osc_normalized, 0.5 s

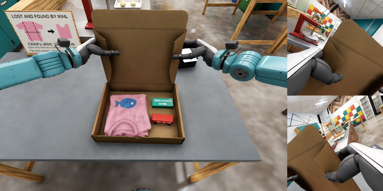R 590 -119 246, 9 96 -26, 100 -9 0, 32, tips 15 23 125, 21 69 126, 4 70 125. L 601 104 247, 11 -96 -26, -99 -12 0, 16, tips 15 -31 125, 21 -62 126, 4 -63 126. Base. Head 0 52. Camera 142 0 559, 62 0 -79, 0 -100 0

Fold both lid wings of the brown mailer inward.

[0.009, 0.016, -0.003, 0.000, 0.000, 0.000, 0.48, -0.006, 0.008, -0.007, 0.000, -0.018, 0.001, 0.000, -0.032, 0.000, 0.000, 0.000, 0.000, 0.000, 0.000, 0.000, 0.73, 0.000, 0.000, 0.000, 0.000, 0.000, 0.000, 0.000, 0.000, 0.000, 0.000, 0.000, 0.000, 0.000, 0.000]
